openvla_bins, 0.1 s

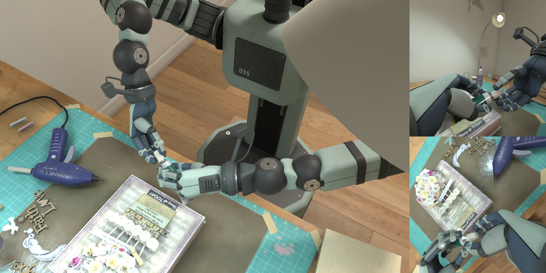R -97 37 722, 57 80 -18, -45 48 75, 26, tips 13 20 105, 18 59 105, 4 59 105, -10 59 102. L -74 68 712, -71 -13 69, 69 -29 66, 18, tips 14 -22 105, 19 -53 105, 5 -52 105, -9 -36 47. Camera 722, -1 -63 -77

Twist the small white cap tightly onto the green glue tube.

128 128 128 106 95 135 81 128 128 128 128 128 128 128 128 128 128 128 128 128 128 128 128 128 128 9 128 128 128 128 128 128 128 128 128 128 128 128
